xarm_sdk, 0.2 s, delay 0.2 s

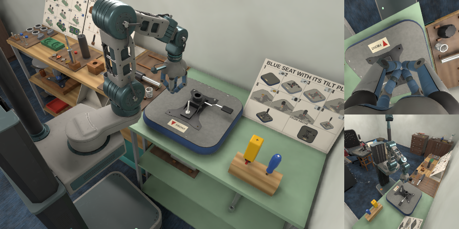R 475 -50 197, 0 1 -100, 86 51 0, 7, tips 0 -13 158, 13 0 157, 0 13 158, -13 0 157. Base. Camera -169 -617 921, 52 46 -72, 68 -73 2
arm.set_servo_cartesian([474.6, -50.2, 196.5, 179.9, -0.4, 120.5])
arm.set_gripper_position(38)
arm.move_thumb(0.0, -13.2, 157.5)
arm.move_index(13.2, 0.0, 157.4)
arm.move_middle(0.0, 13.1, 157.6)
arm.move_ring(-13.4, 0.0, 157.4)
base.move(0.0, 0.0, 0.0)

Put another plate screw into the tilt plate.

arm.set_servo_cartesian([473.7, -168.4, 178.7, 180.2, -0.1, 115.9])
arm.set_gripper_position(0)
arm.move_thumb(0.0, -11.2, 157.0)
arm.move_index(10.5, 0.0, 156.0)
arm.move_middle(0.0, 9.7, 156.1)
arm.move_ring(-10.7, 0.0, 156.0)
base.move(-0.1, 0.0, 0.0)
